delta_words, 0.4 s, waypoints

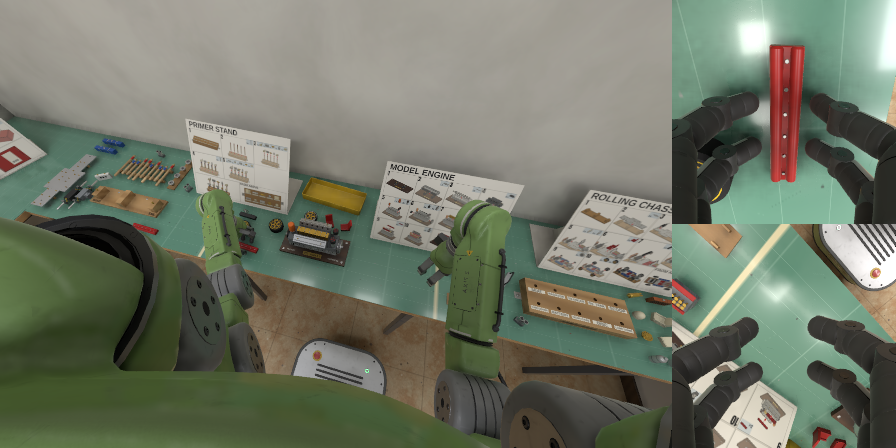R 278 647 240, 0 100 -1, -87 0 -50, 33, tips 19 -25 146, 18 24 147, -18 25 146, -18 -25 147. L -347 822 408, 1 100 -1, -33 -1 -94, 34, tips 19 25 147, 18 -25 147, -18 -25 147, -18 25 146. Base. Camera 838, 0 85 52, 100 0 0

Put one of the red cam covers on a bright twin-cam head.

R right 0 open 1t500500500i500500500m500500500r500500500 L down 3 tipaway 0 close 1t500498500i500502500m500500501r500499500 B500500500
